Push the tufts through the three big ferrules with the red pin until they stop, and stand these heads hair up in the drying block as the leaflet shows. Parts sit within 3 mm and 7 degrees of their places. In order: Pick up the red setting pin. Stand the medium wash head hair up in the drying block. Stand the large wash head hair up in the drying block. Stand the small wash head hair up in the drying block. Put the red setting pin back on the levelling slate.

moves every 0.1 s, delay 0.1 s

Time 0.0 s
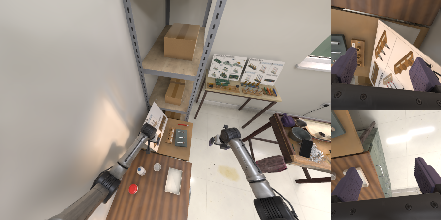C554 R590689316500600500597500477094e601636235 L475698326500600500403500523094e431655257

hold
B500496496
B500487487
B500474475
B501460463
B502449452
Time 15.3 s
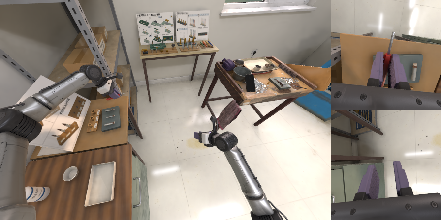C554 R546654321453572551588537529028e597644225 L428622368537593502512497401012e378578293

R464471503515491509500 L523478478499505486500
R464470503515491510500 L523478478499505486500e490497492
R465470502515491510500 L522478478499505487500
R465470502515491509500 L522478478500505487500
R465470502516491509500 L523478478500505486500
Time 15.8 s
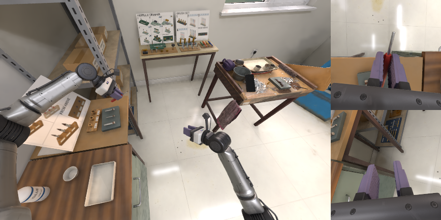C554 R527639323434548558575539553028e591647227 L439610356557582497502495400012e372578288

R464470502516491509500 L523478478499505486500
R465471502515491509500 L522478479499505486500
R465470502515491509500 L522478479499505487500
R465470501515491510500 L522478478499505487500
R466470501515491510500 L521478478499505487500
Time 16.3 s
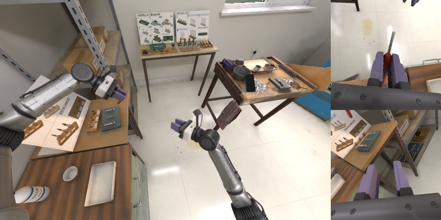C554 R510624324420523556561533572028e582648232 L450600346574567491493495400012e368579284

R466470500515491509500 L521478478499505486500
R466470500515491509500e476499516 L521478478500505486500
R466470500515491509500e473498516 L521478478500505487500
R466470500515491509500e470497516 L519479480499505488500
R467471500515491509500 L517481482499504489500
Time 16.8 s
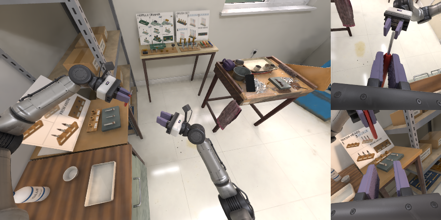C554 R492608324410495544542520588028e571647240 L461588334586548483483497402012e367580283

R470474500514492508500 L515483484500504490500
R474477500512493507500 L513486486500503491500
R478481499510494506500 L511489489499502493500
R483485499508495505500 L508491491499502495500
R491491500 L504495495
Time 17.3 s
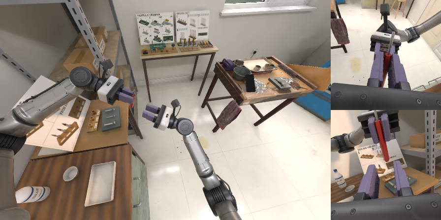C554 R476595324408472526527502596028e555646247 L470580326592532477476499403012e368582283

hold
R500500500500500500500
hold
L500500500
hold
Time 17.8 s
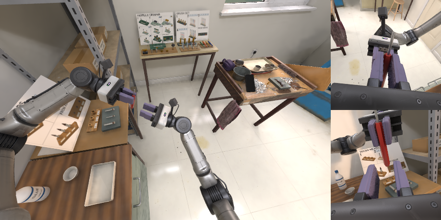C554 R475593324408470524525500597028e552645249 L470579325592531476475499403012e368583283

hold
R496499501
R489497503500500501500
R481496505
R477495506500500501500
R478495505500500501500
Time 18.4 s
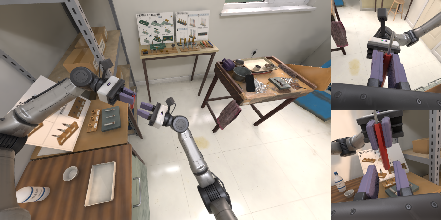C554 R471592325408469524525500597028e549644250 L470579325592531476475499403012e368583283

R483496504500500501500
R490498503
R496499501
R499500500
hold
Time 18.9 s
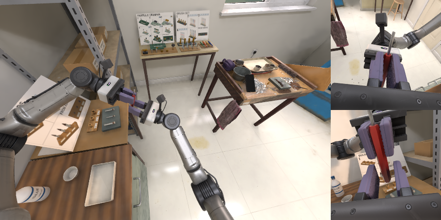C554 R463591327408468524525501597028e543642252 L470579325592531476475499403012e368583283

hold
hold
R500500500500500500472
hold
hold
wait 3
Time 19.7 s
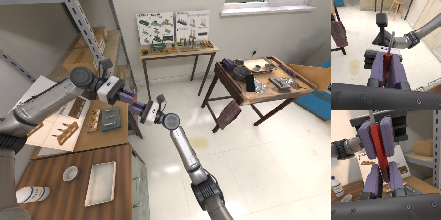C554 R463591327408468524525501597014e543642252 L470579325592531476475499403012e368583283

hold
hold
hold
hold
L500500500501500500517
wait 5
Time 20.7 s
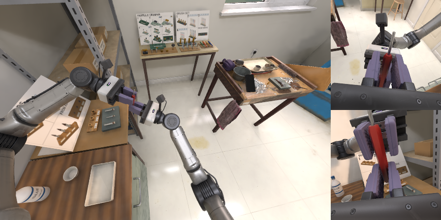C554 R463591327408468524525501597013e542642252 L470579325592531476475500403027e368583283

R502501500 L499499500
R508505498500499498500 L494498502
R514510495499499495500 L487496504
R515515494499498491500 L482497506
R512518494499497487500 L478499507499498500500e491493491
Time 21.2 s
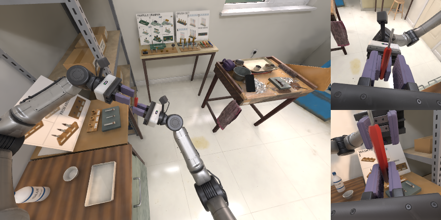C554 R467594325407473524524500597013e546642252 L467578326592531477475500403029e367582282

R510520494499496483500 L475504511500497502500
R509522493498496481500 L471509514500495503500
R508522493498496481500 L470515516500494504500
R508523493499496481500 L470519517500493504500
R507522493499496481500 L470522517500493505500
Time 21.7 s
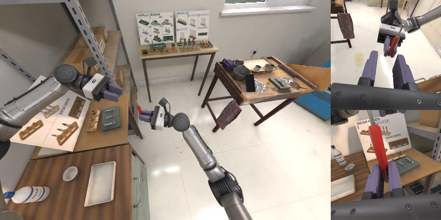C554 R471603322402500518518497598013e561639255 L454581332592534483482499402029e362580276

R507521494498496481500 L470523518500492505500
R507521494498496481500 L471524518500492505500
R507522494498495481500 L471523518500492505500
R507522494498495481500 L472523518500492505500
R508522494498496481500 L471524518500492506500
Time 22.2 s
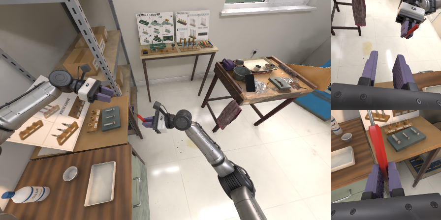C554 R475616318408537509508495600013e571632260 L437594342590543496497498400029e358580271

R508521494498496480500 L471524518500492506500
R509521493498496480500 L471524518500492505500
R509521494499496481500 L471524518500492505500
R509521494499496481500 L471524517500492505500
R509520494498496481500 L472525517500492505500
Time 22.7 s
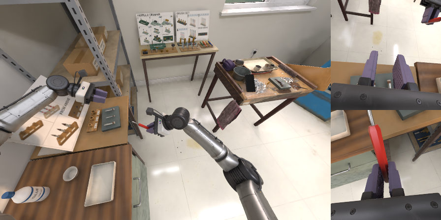C554 R480627315426567502499496600013e575624265 L421607351586551509512498401029e357581269

R509520493498496481500 L472525517500492505500e501501501
R509520493498496481500 L474526516500492505500e502501504
R509520494498496481500 L475527515500493505500
R509520494498496481500 L479528513500494504500
R509518494498496481500 L482526511500495503500
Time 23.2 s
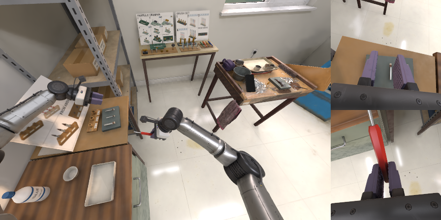C554 R485638312453588495492501600013e574617270 L408621360579558520525499403029e358583270

R509516495499496483500 L487525508500496502500
R508514496499497485500 L491522505500497502500
R506512496499497488500 L495519503
R504508497499498491500 L498514501
R502504498 L500508500
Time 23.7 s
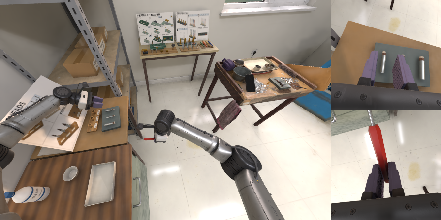C554 R489646309478597491487506599013e570612274 L402632363576560524530500405029e360587272

hold
R501500500 L500500500
hold
L500502500
L503510500
